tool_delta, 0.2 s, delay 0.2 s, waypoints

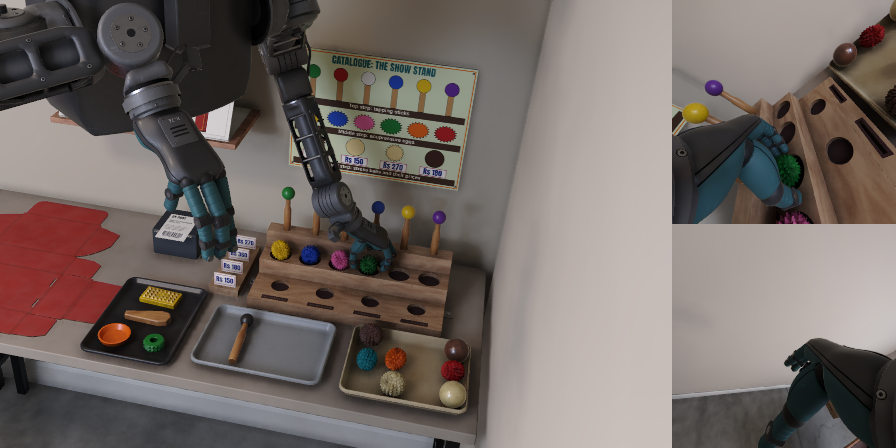R -132 503 791, 0 100 0, 68 0 -73, 96, tips 15 -12 123, 21 106 124, 4 106 125, -13 107 122. L 153 1081 1553, -1 98 21, -100 0 -6, 56, tips 15 -11 125, 22 -81 125, 5 -82 125, -10 -40 66. Base. Camera 1170, 4 53 85, 100 -7 0

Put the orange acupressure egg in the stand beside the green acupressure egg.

R500500499 L521502455500500500503t500500500i502497500m501499500r500500499 B500500500
